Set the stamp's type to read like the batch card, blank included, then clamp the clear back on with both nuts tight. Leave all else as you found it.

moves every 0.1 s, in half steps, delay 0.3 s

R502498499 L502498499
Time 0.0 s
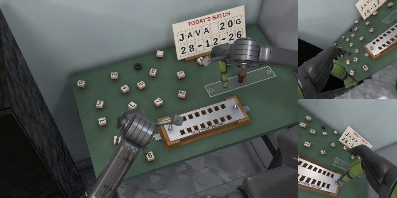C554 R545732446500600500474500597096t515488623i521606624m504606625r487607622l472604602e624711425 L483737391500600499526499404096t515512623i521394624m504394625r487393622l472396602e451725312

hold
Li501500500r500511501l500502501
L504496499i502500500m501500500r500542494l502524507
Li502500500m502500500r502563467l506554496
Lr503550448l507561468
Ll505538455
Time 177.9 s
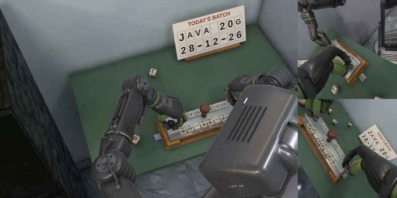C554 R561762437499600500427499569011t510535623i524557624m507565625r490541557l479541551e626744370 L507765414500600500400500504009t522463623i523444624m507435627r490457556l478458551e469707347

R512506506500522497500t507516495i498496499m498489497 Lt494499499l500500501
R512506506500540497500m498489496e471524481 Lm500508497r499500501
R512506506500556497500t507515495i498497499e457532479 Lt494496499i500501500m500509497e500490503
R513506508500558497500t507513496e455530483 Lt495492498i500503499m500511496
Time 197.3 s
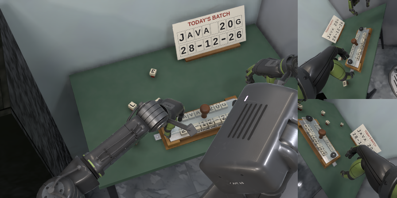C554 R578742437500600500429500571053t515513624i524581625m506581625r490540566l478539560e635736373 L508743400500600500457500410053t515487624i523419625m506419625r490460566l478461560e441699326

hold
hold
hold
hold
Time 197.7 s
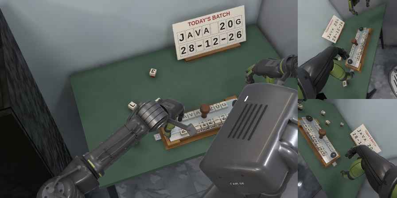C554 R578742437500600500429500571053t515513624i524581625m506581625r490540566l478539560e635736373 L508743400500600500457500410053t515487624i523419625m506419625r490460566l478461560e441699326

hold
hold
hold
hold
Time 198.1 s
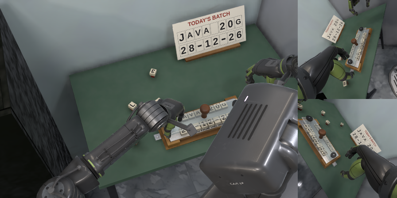C554 R578742437500600500429500571053t515513624i524581625m506581625r490540566l478539560e635736373 L508743400500600500457500410053t515487624i523419625m506419625r490460566l478461560e441699326

done
